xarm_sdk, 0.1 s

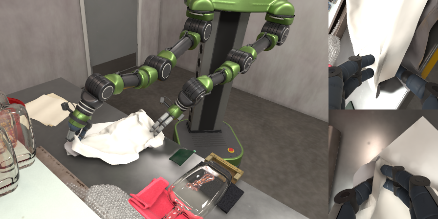R 637 -782 802, -19 -31 -93, -87 50 1, 0, tips 0 -4 146, 12 5 148, -12 4 147. L 586 -477 789, 43 -71 -55, -69 13 -71, 26, tips 0 22 145, 12 -21 146, -12 -21 147. Camera 1350 -570 1403, -83 13 -55, 11 99 7
right.set_servo_cartesian([637.3, -782.0, 802.0, 179.2, -21.3, -119.7])
right.set_gripper_position(0)
right.move_thumb(0.0, -4.0, 145.8)
right.move_index(11.5, 4.7, 147.8)
right.move_middle(-11.5, 4.4, 146.9)
left.set_servo_cartesian([586.2, -476.5, 788.6, -127.8, -26.2, -129.9])
left.set_gripper_position(173)
left.move_thumb(0.0, 21.7, 145.2)
left.move_index(11.5, -21.1, 146.5)
left.move_middle(-11.5, -21.0, 146.5)

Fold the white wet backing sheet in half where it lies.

right.set_servo_cartesian([632.4, -787.7, 797.2, 178.9, -19.3, -119.6])
right.move_thumb(0.0, 13.0, 136.6)
right.move_index(11.5, -10.7, 140.3)
right.move_middle(-11.5, -7.6, 141.2)
left.set_servo_cartesian([584.0, -475.8, 779.0, -128.4, -26.0, -129.7])
left.set_gripper_position(282)
left.move_thumb(0.0, 38.4, 148.0)
left.move_index(11.5, -21.0, 146.4)
left.move_middle(-11.5, -21.8, 146.7)
